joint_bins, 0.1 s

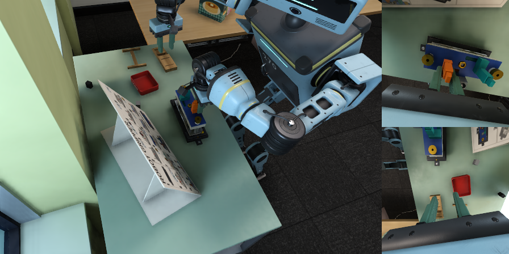R joints 139 42 -87 97 -76 102 140, 519 -217 223, 0 0 -100, 99 12 0, 37. L joints 124 17 -86 97 92 -95 74, 487 25 115, 0 0 -100, -11 -99 0, 17. Torso joints 330. Base. Camera 857 549 874, -32 -49 -81, -89 44 9

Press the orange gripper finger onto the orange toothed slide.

128 128 128 128 128 128 128 85 127 128 127 128 127 129 128 20 128 128 128 128
